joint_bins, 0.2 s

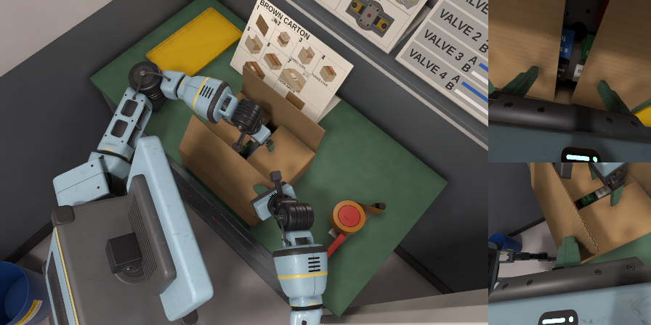R joints 127 17 -86 90 -58 59 149, 467 105 1103, -13 68 -72, 98 18 -1, 0. L joints 129 53 -96 103 -94 85 74, 553 297 1012, 25 5 -97, -40 91 -6, 110. Torso joints 413. Base. Camera 261 -204 2199, 17 34 -93, 93 -38 3

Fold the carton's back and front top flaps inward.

127 118 118 114 119 123 136 0 128 128 128 128 128 128 128 255 128 128 128 128
